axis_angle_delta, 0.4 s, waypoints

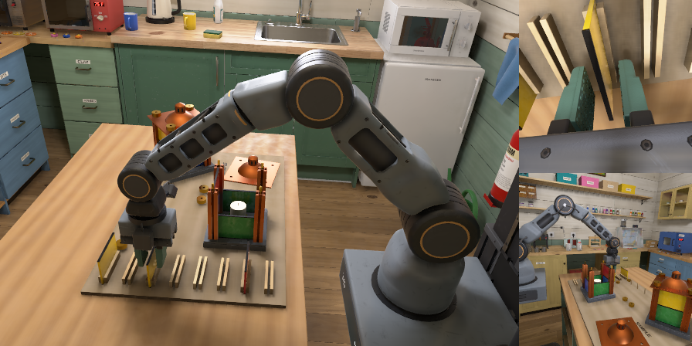R 571 -29 62, 0 0 -100, -100 1 0, 26. Base. Camera 363 598 649, 1 -86 -52, -100 -4 5

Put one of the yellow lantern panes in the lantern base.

position: 0.0 0.0 0.0; gripper: 0.0
base: 0.0 0.0 0.0
